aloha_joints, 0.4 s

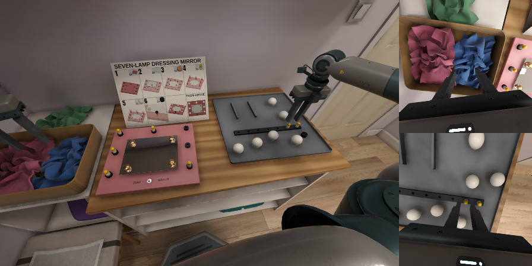R joints 71 85 -73 100 -92 87 -153, 476 -607 76, 0 1 -100, -20 -98 -1, 29. L joints 82 57 -71 96 87 -103 44, 611 411 156, 0 0 -100, 12 -99 0, 60. Torso joints 651. Base. Head -19 49. Camera 128 -27 573, 62 -21 -76, -33 -95 0
[1.435, 1.001, -1.234, 1.669, 1.515, -1.798, 0.767, 0.47, 1.231, 1.478, -1.278, 1.743, -1.602, 1.527, -2.678, 0.23, 0.651, 0.000, 0.000, 0.000, -0.331, 0.856]

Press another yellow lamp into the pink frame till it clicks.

[1.435, 1.001, -1.234, 1.669, 1.515, -1.798, 0.767, 0.47, 1.220, 1.479, -1.283, 1.739, -1.611, 1.510, -2.680, 0.23, 0.651, 0.000, 0.000, 0.000, -0.331, 0.856]
